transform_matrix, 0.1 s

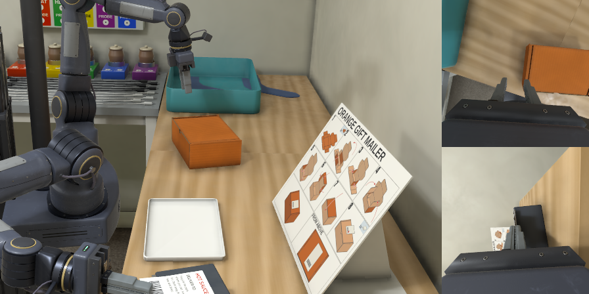R 170 -777 78, 90 -43 -8, -7 3 -100, 0. L 404 142 162, 14 1 -99, 7 -100 0, 36. Base. Camera 83 -1623 677, 22 90 -37, 97 -23 3
right matrix: -0.426 -0.074 0.902 0.170 -0.905 0.029 -0.425 -0.777 0.006 -0.997 -0.079 0.078; gripper: 0.000
left matrix: 0.988 0.066 0.142 0.404 0.065 -0.998 0.014 0.142 0.142 -0.004 -0.990 0.162; gripper: 0.036
base: 0.000 0.000 0.000

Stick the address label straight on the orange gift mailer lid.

right matrix: -0.427 -0.076 0.901 0.168 -0.904 0.034 -0.426 -0.777 0.002 -0.997 -0.083 0.083
left matrix: 0.988 0.066 0.142 0.407 0.065 -0.998 0.013 0.137 0.142 -0.004 -0.990 0.163
